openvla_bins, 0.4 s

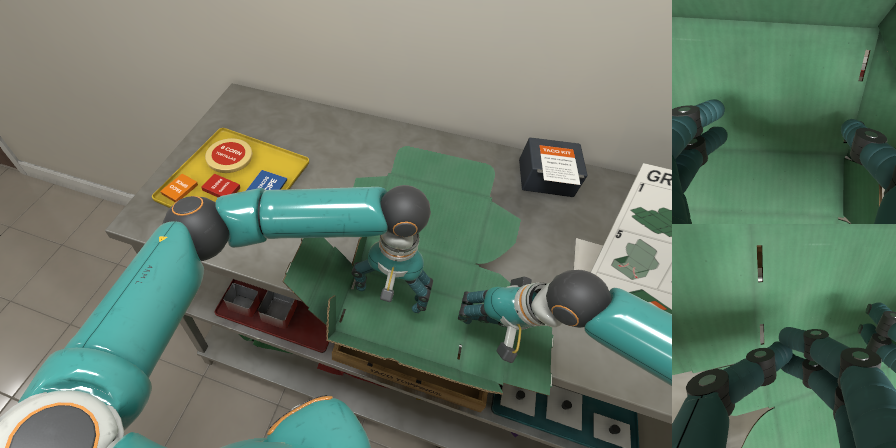R 241 158 773, -28 27 92, -91 -38 -17, 0, tips 0 -2 143, 12 5 146, -12 4 146. L 98 126 803, 1 62 79, -95 -25 20, 89, tips 0 54 145, 12 -53 146, -12 -53 146. Base. Camera 1633, 0 -62 -79

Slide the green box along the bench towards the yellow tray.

128 128 128 128 128 128 0 128 128 128 128 128 128 128 128 128 130 145 154 128 128 128 182 128 128 128 128 128 128 128 128 128 128 128 128
